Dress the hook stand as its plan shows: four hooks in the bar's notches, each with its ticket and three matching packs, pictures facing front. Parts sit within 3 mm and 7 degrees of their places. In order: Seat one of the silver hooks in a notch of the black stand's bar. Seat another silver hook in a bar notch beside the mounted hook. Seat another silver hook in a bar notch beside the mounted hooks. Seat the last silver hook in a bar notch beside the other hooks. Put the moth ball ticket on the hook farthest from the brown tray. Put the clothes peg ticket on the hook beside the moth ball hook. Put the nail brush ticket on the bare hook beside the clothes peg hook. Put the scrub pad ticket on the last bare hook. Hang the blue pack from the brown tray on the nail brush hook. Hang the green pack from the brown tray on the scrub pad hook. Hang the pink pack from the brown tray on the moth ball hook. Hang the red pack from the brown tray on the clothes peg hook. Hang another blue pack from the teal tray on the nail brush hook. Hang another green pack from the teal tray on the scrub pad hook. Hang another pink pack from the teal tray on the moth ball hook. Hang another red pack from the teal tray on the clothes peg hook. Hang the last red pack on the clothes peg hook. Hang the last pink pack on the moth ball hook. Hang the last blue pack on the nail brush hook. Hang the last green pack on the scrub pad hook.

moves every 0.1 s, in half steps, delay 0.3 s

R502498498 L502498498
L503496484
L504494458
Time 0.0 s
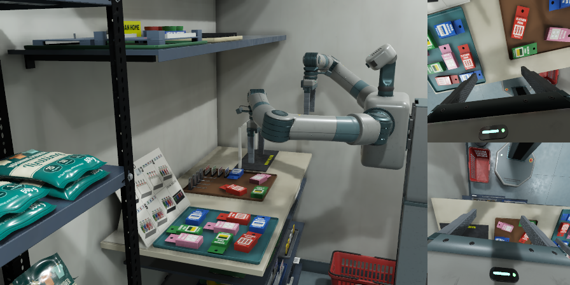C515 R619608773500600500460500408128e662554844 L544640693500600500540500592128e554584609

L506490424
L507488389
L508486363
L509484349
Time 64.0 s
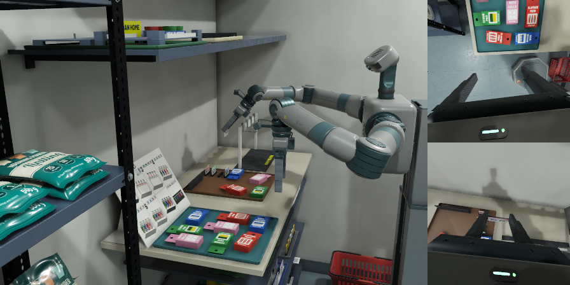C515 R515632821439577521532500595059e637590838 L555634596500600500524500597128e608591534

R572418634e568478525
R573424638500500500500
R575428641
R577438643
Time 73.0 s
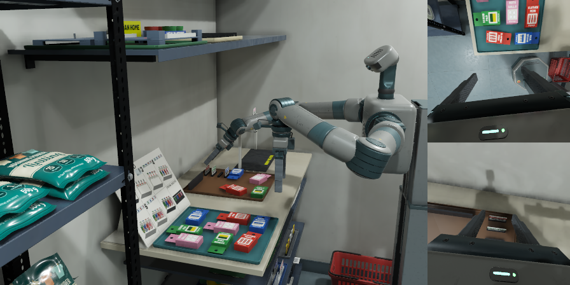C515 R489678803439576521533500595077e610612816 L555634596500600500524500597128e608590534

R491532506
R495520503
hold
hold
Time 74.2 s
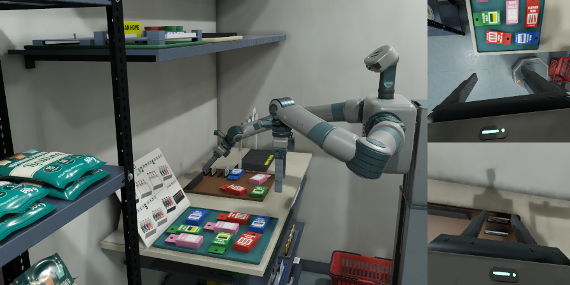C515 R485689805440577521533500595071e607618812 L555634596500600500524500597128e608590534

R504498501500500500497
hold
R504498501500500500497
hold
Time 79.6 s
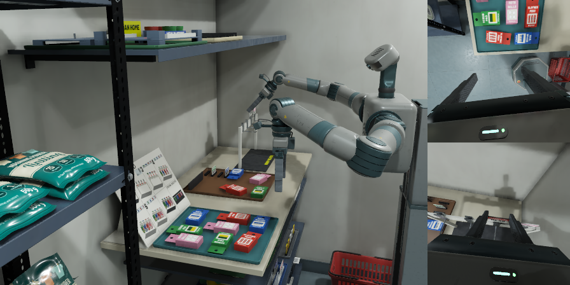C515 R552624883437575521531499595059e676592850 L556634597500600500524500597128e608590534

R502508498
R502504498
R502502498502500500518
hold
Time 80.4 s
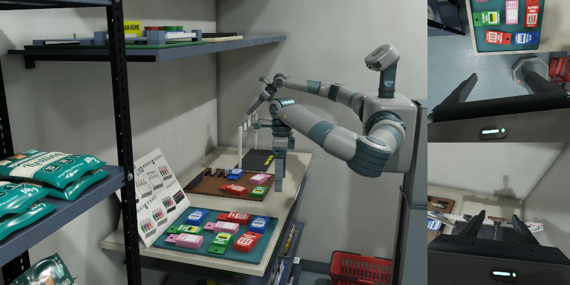C515 R552627883437575521531499595077e676593851 L556634597500600500524500597128e608590534

hold
R507472497
R503448493500498502500
R476438467502486511500
R439446437506474522500
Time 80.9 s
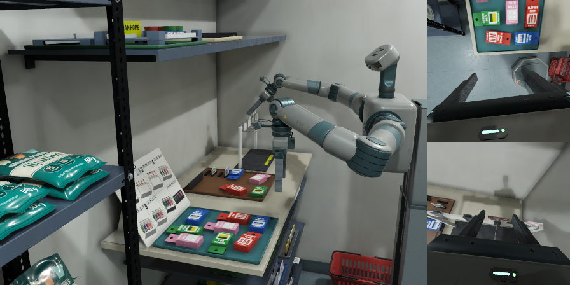C515 R552627883437575521531500595077e677593851 L556634597500600500524500597128e608590534

R404454404508462534500
R385452386510456543500
R384442372509454549500e472514495
R391434365510456553500
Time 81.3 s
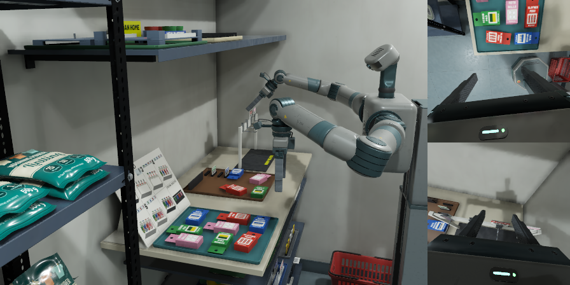C515 R547618877431570517523500597077e675592850 L556634597500600500524500597128e608590534

R401424359510458557500
R410418354507460560500
R423414351504464564500
R435410351499468567500
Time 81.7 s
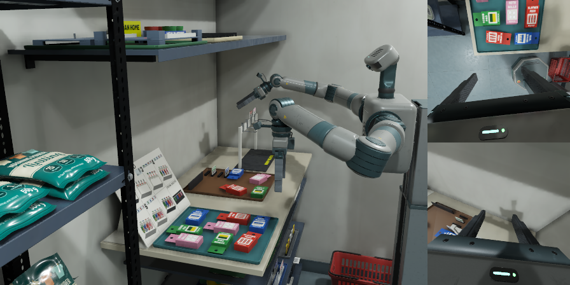C515 R528610858413549501499497600077e670595850 L555634597500600500524500597128e608590534

R450410356495474568500e461538491
R463412363491480568500e459520490 Le498500502
R478426380487486559500e461492491 Le496502501
R488448414485496546500e467474494
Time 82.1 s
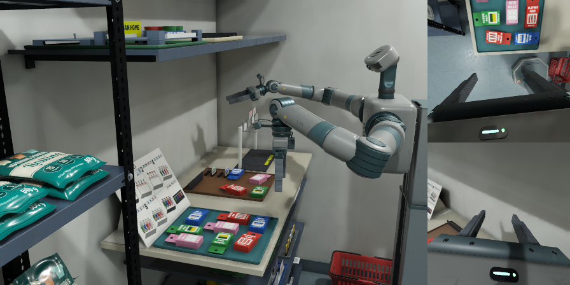C515 R516598837404522485483492598077e666599849 L555634597500600500524500597128e608590534

R496468444485504534500e473478493 Le498500502
R499482463485510526500e475494493
R498486469486510522500e475504493
R498488469486508520500
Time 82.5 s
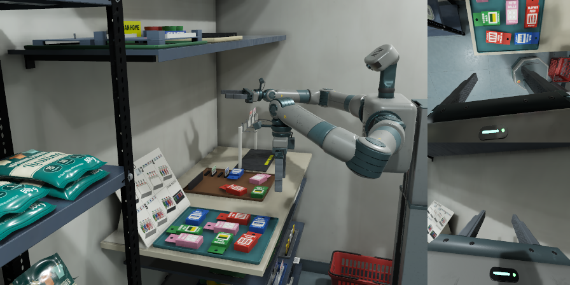C515 R511586816404486476477491597077e659597847 L555634597500600500524500597128e608591534

R497504471481514517500
R494538478474526509500
R494576487465538501500
R497622495466546485500
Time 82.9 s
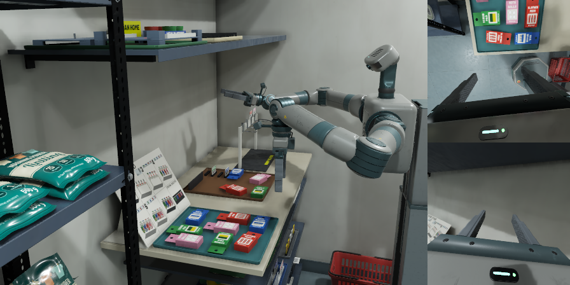C515 R510584811405473483483496598077e655598846 L556634597500600500524500597128e608590534

R502656498469546470500e440524474
R509676496476542457500e449518478
R518682489481534450500e453510479
R529682477486526444500e457510480
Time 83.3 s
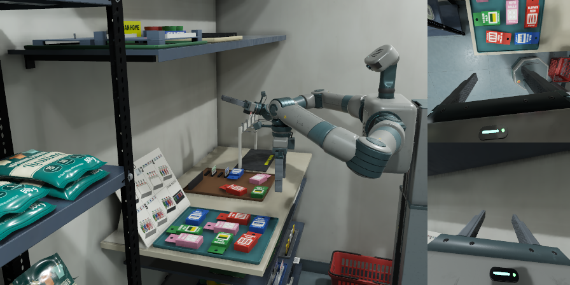C515 R509593809405470503499512599077e649601844 L556634596500600500524500597128e608590534

R539680469489520441500e459504480
R547676458491514439500e461504480
R554672453494508438500e463500481
R557670448496502434500
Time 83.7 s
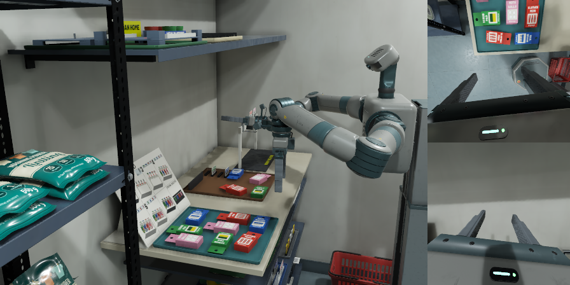C515 R511626807403500526526520595077e640604840 L556634596500600500524500597128e608590534

R555668445497498432500
R539662446499494431500
R515646454498492435500
R484606475499492451500
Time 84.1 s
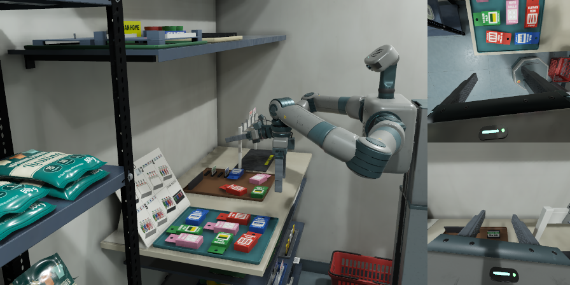C515 R518650800409529530535514593077e636604838 L555634596500600500524500597128e608590534

R463562493498494469500
R465526503
hold
hold
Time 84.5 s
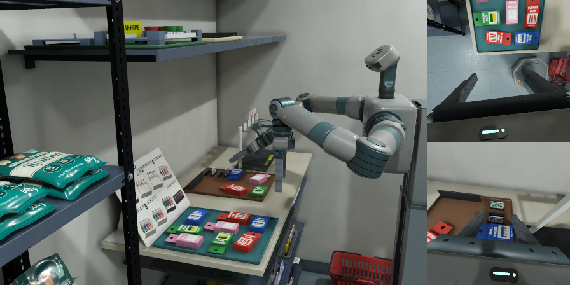C515 R521675793424559527535502594077e627604832 L555634596500600500524500597128e608590534

R502498502
hold
hold
hold
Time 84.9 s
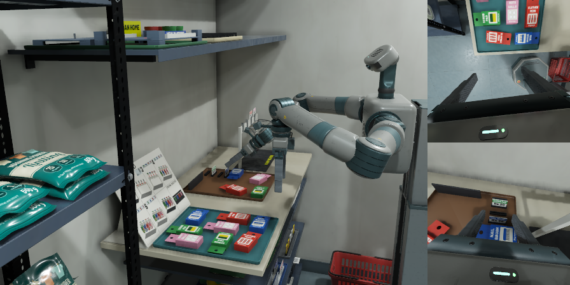C515 R517678793428564526533500594077e624603830 L555634596500600500524500597128e608590534

hold
R504500503
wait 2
R502498502
R502498502
hold
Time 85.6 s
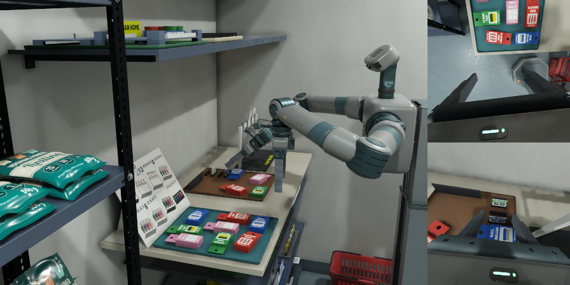C515 R517679793428564525533500594077e624603830 L555634596500600500524500597128e608590534

hold
R495514503e489502492
R489528504
R485538505
R485540505
R487534506
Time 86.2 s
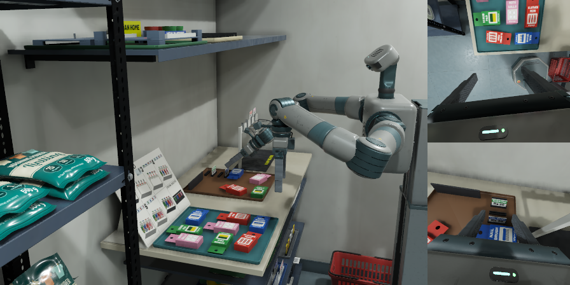C515 R516680794428564526533500594077e623604829 L556634596500600500524500597128e608590534

R489530506
R493520505500498500500
hold
hold
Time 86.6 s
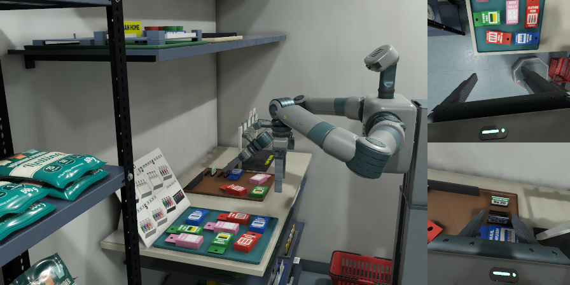C515 R513687795428564525533500594077e621607828 L555634596500600500524500597128e608590534

R502498500500500500497
hold
R502498500500500500497
hold
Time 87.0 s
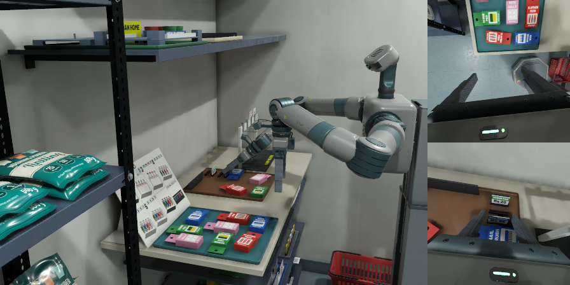C515 R513688795428564525533500595077e621608827 L555634596500600500524500597128e608590534

R502498500500500500497
hold
R502498500500500500497
hold
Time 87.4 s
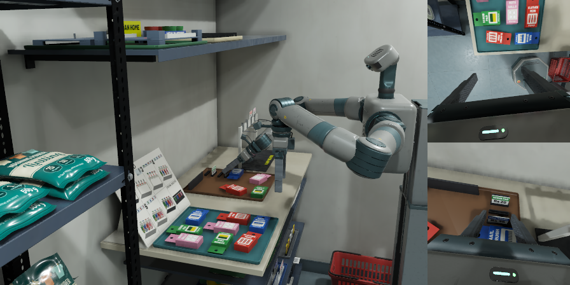C515 R513688795428564525533500594068e621608827 L555634596500600500524500597128e608590534

R502498500500500500497
hold
R504498503500500500497
hold
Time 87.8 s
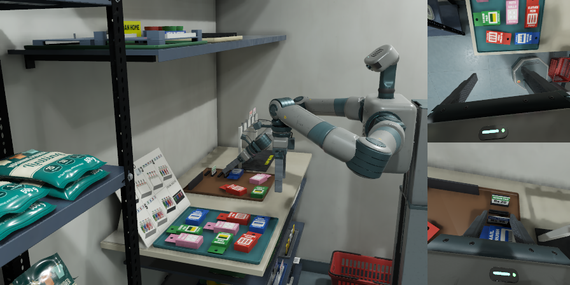C515 R512688795428564525533500594062e621608827 L555634596500600500524500597128e608590534

R504498501500500500497
R502498500
hold
hold
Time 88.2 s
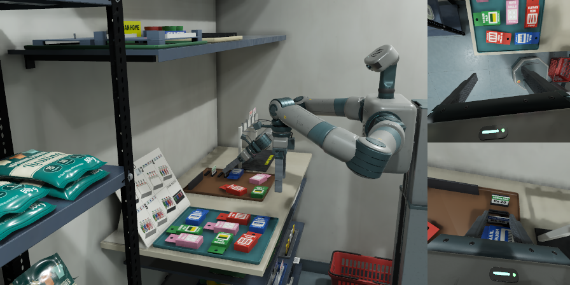C515 R513688795428565525533500594060e621608827 L555634596500600500524500597128e608590534

R502472502
R503444505
R508404514
R514380523
R521360537
R524352543
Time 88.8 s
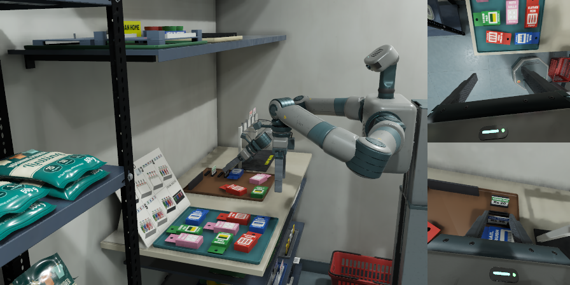C515 R512683795428564525533500594059e622604828 L555634596500600500524500597128e608590534

R527348552e557416533
R528348554e559418530
R530348557e566420529
R531350559e565430525
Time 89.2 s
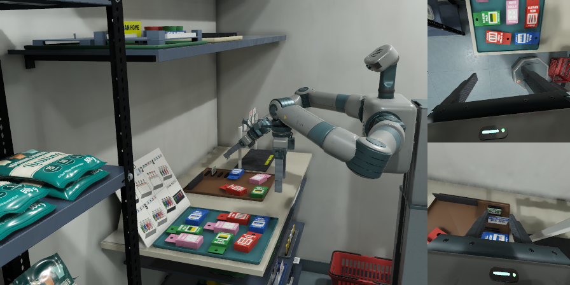C515 R515665800428564525533500594059e627594833 L555634596500600500524500597128e608590534

R533352563e567436523
R536356570e569444521
R540366579e573454522
R547378593500498500500e577466523
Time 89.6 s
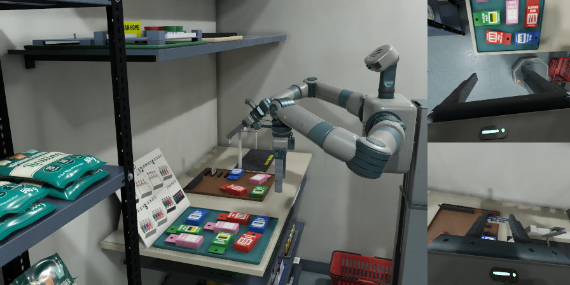C515 R519640808428564525533500595059e638581838 L556634596500600500524500597128e608590534

R555402608e588486529
R561430626e592502530
R568470635
R569504639
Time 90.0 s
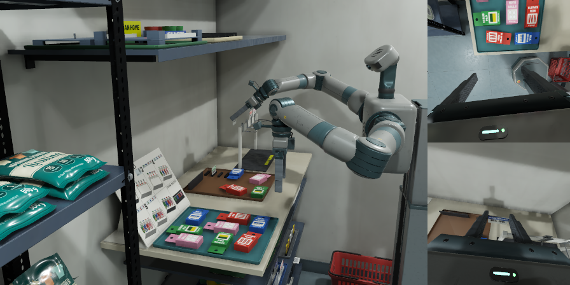C515 R525618820428564525532500595059e650573842 L555634596500600500524500597128e608590534

R567534631
R559552619
R547554595
R536546570
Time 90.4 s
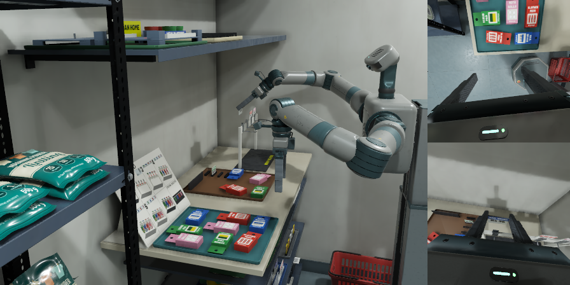C515 R535611841428565524532500595059e666575847 L556634596500600500524500597128e608590534

R523530541
hold
hold
hold
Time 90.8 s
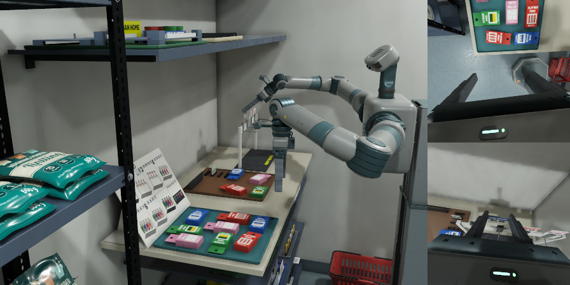C515 R543619858428565524532500595059e677583850 L556634597500600500524500597128e608590534

hold
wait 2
R503496496
hold
hold
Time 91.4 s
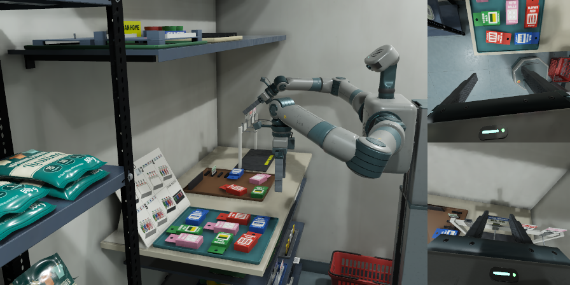C515 R544621861428564525532500595059e678584850 L556634597500600500524500597128e608590534

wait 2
R502500498500500502500
R502504498501500504500
R505508497501500506500
R505510497
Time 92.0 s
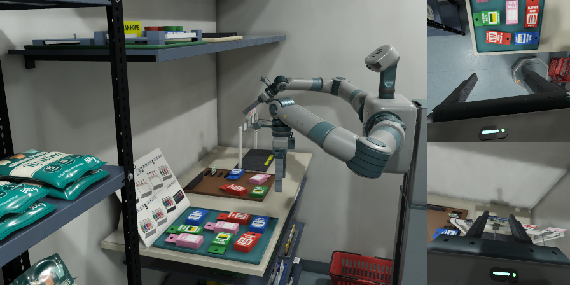C515 R544621860427564525532500595059e678584850 L556634597500600500524500597128e608590534

R504512499
R502512498
R502514498
R502514498
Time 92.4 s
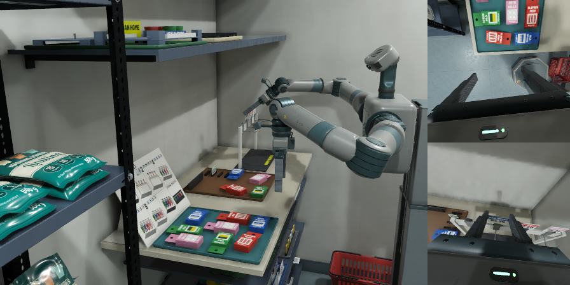C515 R545623860426562525532500595059e680585850 L556634597500600500524500597128e608590534

R504512499
R504508501
hold
R502502498500500500518
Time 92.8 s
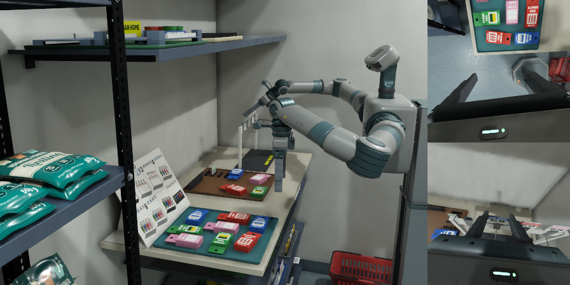C515 R544625860426562525532500595059e680586850 L555634597500600500524500597128e608590534

R502500498
hold
hold
hold
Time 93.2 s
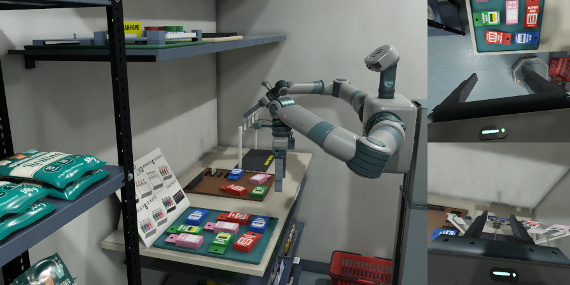C515 R545626860426562525532500595077e680587850 L556634597500600500524500597128e608590534

hold
R507472497e502484498
R508446491e500480498
R494432468e485470495
R473440438
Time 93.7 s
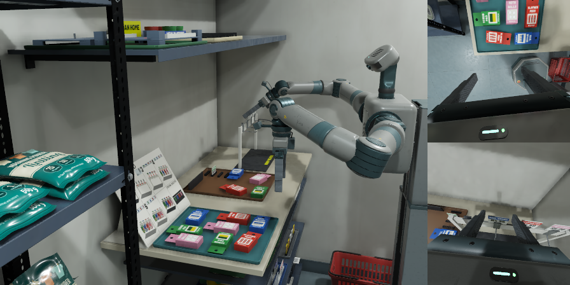C515 R545626860426562525532500595077e680586850 L556634597500600500524500597128e608590534

R443468406
R418500385
R406528374
R402544371e370480465
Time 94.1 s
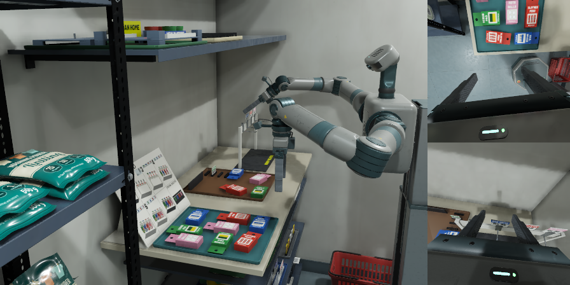C515 R543617855426562525532500595077e675581849 L556634597500600500524500597128e608590534

R404556374500500500500e367486458
R406566376500500500500
R410580383
R415594390498500498500
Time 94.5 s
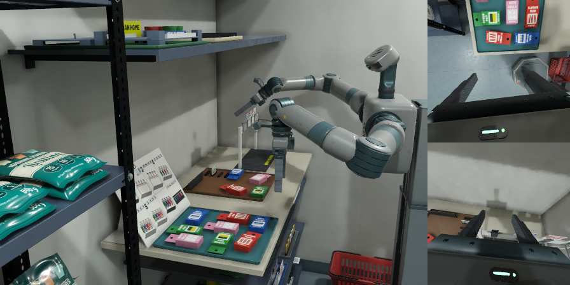C515 R530620838426563525532500595077e661578846 L555634597500600500524500597128e608590534

R423610402
R433624412
R443636426
R453644436500502500500e414574447
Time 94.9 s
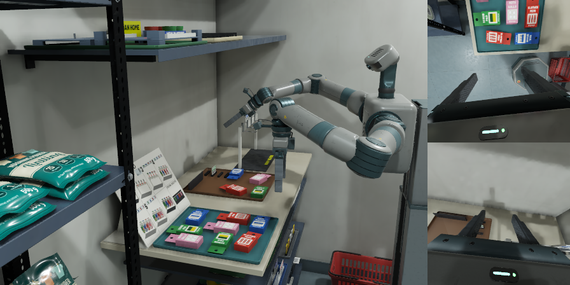C515 R513635816427563525532500595077e635581836 L555634596500600500524500597128e608590534

R463646448
R471642460
R483622474
R489596484
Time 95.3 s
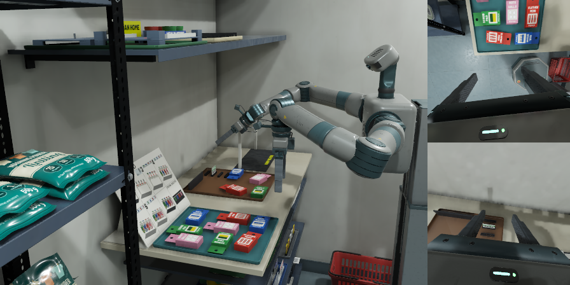C515 R503657804428564525533500594077e621592828 L555634596500600500524500597128e608590534

R496558491
R501528496
hold
hold
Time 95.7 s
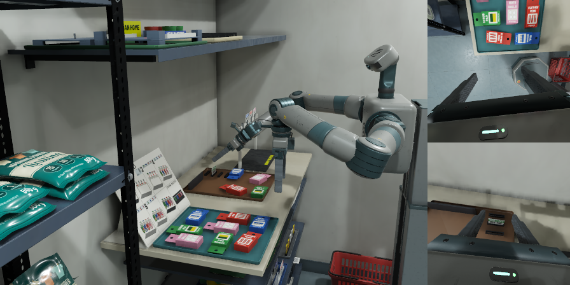C515 R499676800428564526533500594077e616602824 L555634596500600500524500597128e608590534

hold
hold
hold
hold
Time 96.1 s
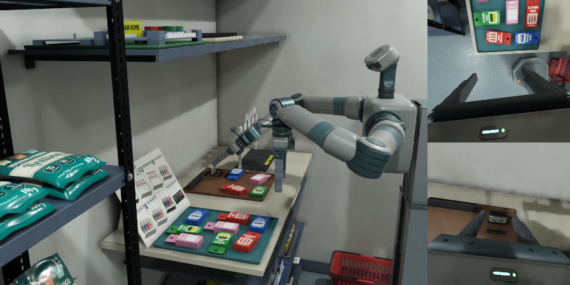C515 R499678799428564525533500594077e616603823 L555634596500600500524500597128e608590534

R503498505
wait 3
R502498500
hold
R500500500
R495512503
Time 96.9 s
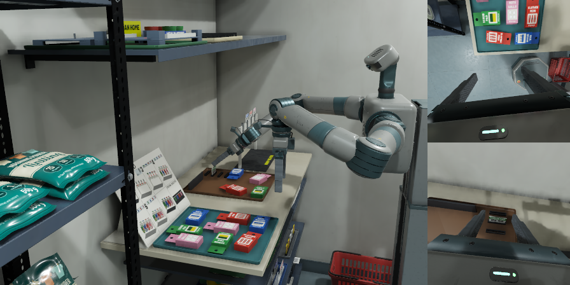C515 R499678800428564525533500594077e616603823 L555634596500600500524500597128e608590534

R489528504
R485538505
R485540505
R487536506
R489530506
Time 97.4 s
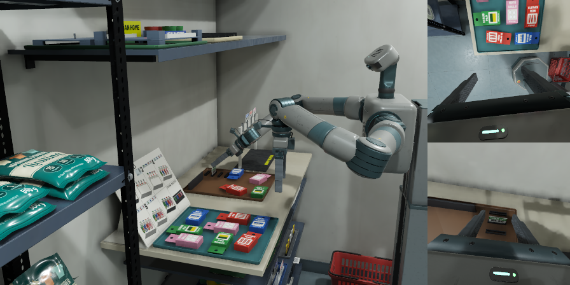C515 R497682800428564525533500594077e615606822 L556634596500600500524500597128e608590534

R493518505
hold
hold
R502498502500500500497
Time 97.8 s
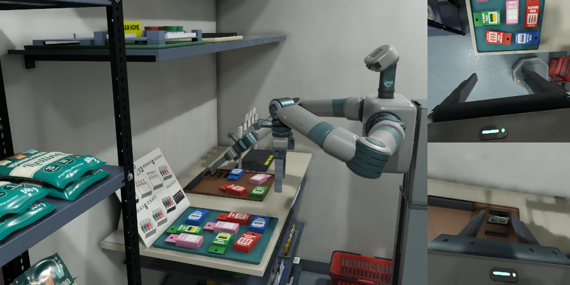C515 R495687801428564525533500594077e613609820 L555634596500600500524500597128e608590534

hold
R502498500500500500497
hold
R504498501500500500497
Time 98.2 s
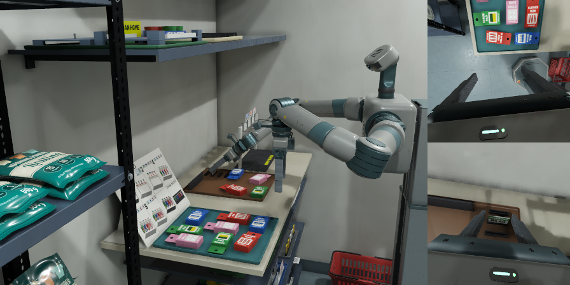C515 R495688801428564525533500594074e613609820 L555634596500600500524500597128e608590534

hold
R504498503500500500497
hold
R502498500500500500497
